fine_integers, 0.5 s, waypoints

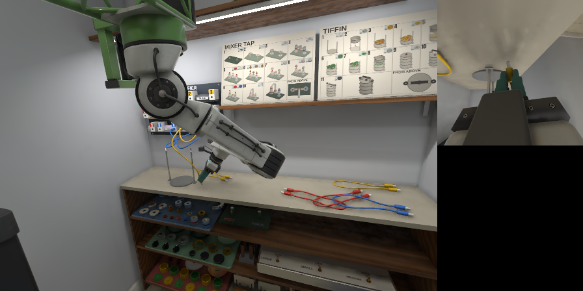R 756 137 54, -14 61 -78, -96 -29 -6, 13. Base. Camera -94 -295 476, 90 34 -26, 34 -94 -7
75551,13717,5413,-21056,15371,6945,1322,0,0,0

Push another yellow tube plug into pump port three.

68962,7363,14644,-24284,9235,6903,0,12,1,4
